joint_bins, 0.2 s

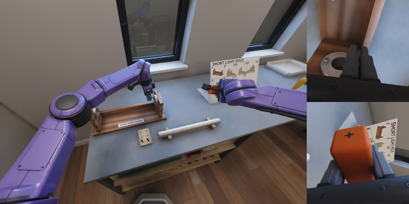R joints 163 57 24 127 -102 -70 -172, 559 -323 266, 79 -26 -55, 57 0 82, 46. L joints 99 7 79 49 76 97 117, 644 28 131, 7 -12 -99, 96 27 3, 8. Torso joints 687. Base. Head 0 45. Camera 132 0 605, 71 0 -71, 0 -100 0

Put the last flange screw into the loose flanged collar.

128 128 128 128 128 128 128 98 127 124 128 123 128 128 127 0 128 128 128 128 128 128
